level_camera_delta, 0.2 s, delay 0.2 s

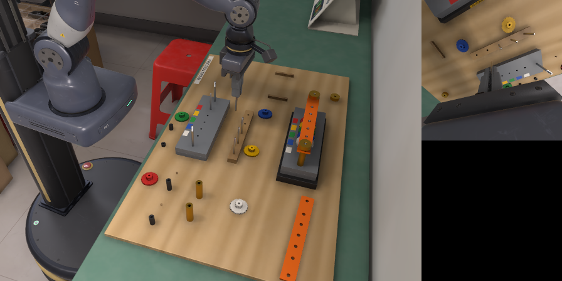R 70 586 784, 0 100 0, -40 0 -92, 4. Base. Camera 1521, 0 70 72, 100 0 0

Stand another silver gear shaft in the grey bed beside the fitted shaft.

R427507514500500500496 B500500500
